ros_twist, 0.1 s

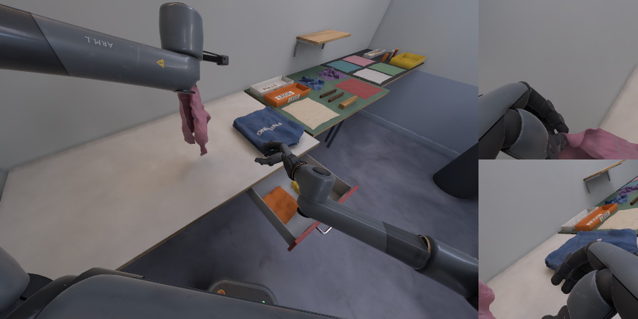R 540 -8 1005, 24 85 -47, 97 -26 4, 40, tips 17 18 123, 26 75 124, 6 75 125, -15 75 121. L 617 260 1230, 25 38 -89, -86 -34 -39, 0, tips 18 -47 120, 25 -60 125, 6 -56 123, -13 -53 121. Base. Head 9 49. Camera 130 10 1436, 65 10 -75, 15 -99 0

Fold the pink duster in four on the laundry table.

right_twist: {linear: {x: 0.000, y: 0.000, z: 0.000}, angular: {x: 0.02, y: -0.03, z: -0.05}}
right_gripper: {position: 0.040}
right_thumb: {thumb_x: 0.000, thumb_y: 0.000, thumb_z: 0.000}
right_index: {index_x: 0.000, index_y: 0.000, index_z: 0.000}
right_middle: {middle_x: 0.000, middle_y: 0.000, middle_z: 0.000}
right_ring: {ring_x: 0.000, ring_y: 0.000, ring_z: 0.000}
left_twist: {linear: {x: 0.000, y: 0.000, z: 0.000}, angular: {x: 0.00, y: 0.00, z: 0.00}}
left_gripper: {position: 0.000}
left_thumb: {thumb_x: 0.000, thumb_y: 0.000, thumb_z: 0.000}
left_index: {index_x: 0.000, index_y: 0.000, index_z: 0.000}
left_middle: {middle_x: 0.000, middle_y: 0.000, middle_z: 0.000}
left_ring: {ring_x: 0.000, ring_y: 0.000, ring_z: 0.000}
cmd_vel: {linear: {x: 0.000, y: 0.000}, angular: {z: 0.00}}
head: {pan: 0.00, tilt: 0.00}
